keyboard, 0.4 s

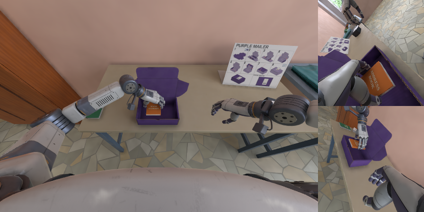R 290 446 254, -6 100 6, -64 -8 76, 43, tips 15 18 124, 21 76 125, 4 76 126, -12 77 121, -27 78 109. L -34 526 373, 0 99 16, -100 0 1, 80, tips 15 -1 124, 21 -96 125, 5 -96 125, -12 -96 121, -27 -88 110. Base. Head 0 54. Camera 1402, 0 81 58, 100 0 0

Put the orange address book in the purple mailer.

L> d18 f56 w2 x15
